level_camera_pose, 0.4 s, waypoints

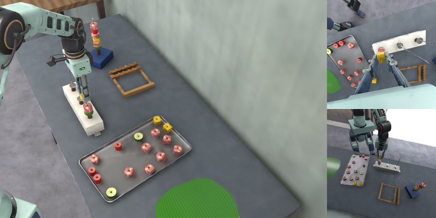R -286 861 878, -1 100 -1, -51 1 86, 26. Base. Camera 1042, 0 73 68, 100 -1 0
R429715470499600499449501586026 B500500500

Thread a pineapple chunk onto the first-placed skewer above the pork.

R429725470500600499448501585021
